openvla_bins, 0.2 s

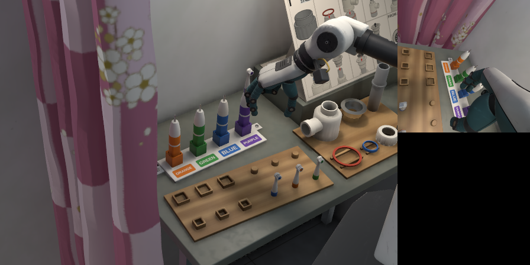R 164 -51 1494, -3 75 66, -99 -12 8, 59, tips 15 11 125, 24 84 126, 6 86 126, -10 40 66, -22 39 59. Base. Camera 1930, 4 -75 -66

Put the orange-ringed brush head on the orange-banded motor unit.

137 138 127 128 124 125 104 128 132 128 128 122 128 128 121 128 128 128 128 128 128 128 128 128 128
